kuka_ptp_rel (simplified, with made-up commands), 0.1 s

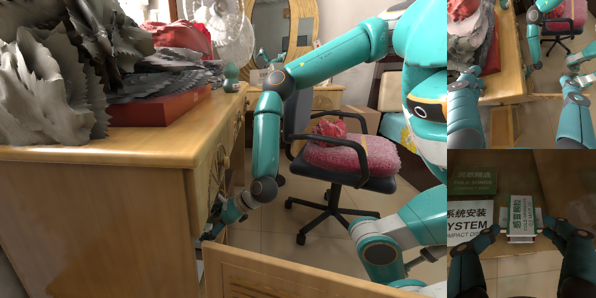R joints 104 21 -125 73 -156 60 39, 605 -68 441, 72 -12 -69, -6 -99 10, 71, tips 0 -44 145, 12 43 147, -12 44 147. L joints 84 71 2 102 -62 97 -138, 488 196 1006, 8 -76 -65, -94 16 -30, 126, tips 0 75 145, 12 -74 147, -12 -74 147. Torso joints 276. Camera 449 442 904, 17 -91 -37, -98 -17 -4

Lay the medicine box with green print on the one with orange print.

R: PTP_REL {A1 0.03, A2 0.47, A3 0.04, A4 4.63, A5 -0.91, A6 3.92, A7 1.72}
R: GRIP(71.4)
